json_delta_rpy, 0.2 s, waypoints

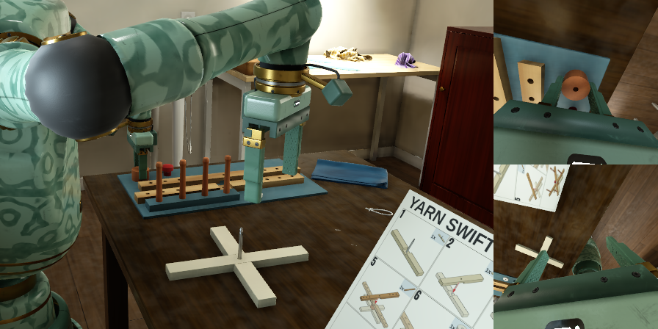R 419 -379 318, 0 -1 -100, -66 -75 1, 110. L 304 421 31, 1 0 -100, -15 99 0, 46. Base. Camera 194 -1036 585, 26 90 -34, 97 -25 5

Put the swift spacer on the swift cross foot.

{"right": {"position": {"x": 0.1, "y": 0.0, "z": 0.0}}, "left": {"position": {"x": 1.6, "y": -0.5, "z": 5.9}, "rotation": {"roll": 0.1, "pitch": -0.1, "yaw": 0.0}, "grip": 0.32}}
